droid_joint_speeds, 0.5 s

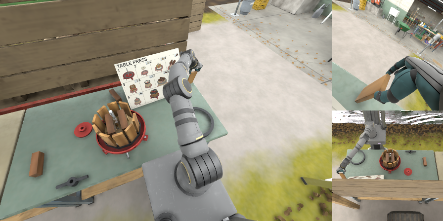R joints -1 67 -49 54 18 43 73, 632 -296 155, 30 0 -96, 0 -100 0, 29, tips 12 11 104, 12 67 105, 5 37 55. Torso joints 586. Base. Camera 8 134 747, 54 -20 -82, -34 -94 0

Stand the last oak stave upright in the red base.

[0.00, 0.00, -0.01, -0.02, -0.01, 0.03, 0.00, 0.83, 0.000, 0.000, 0.000, 0.000, 0.000, 0.000, 0.000, 0.000, 0.000, 0.000, 0.000, 0.000, 0.000]
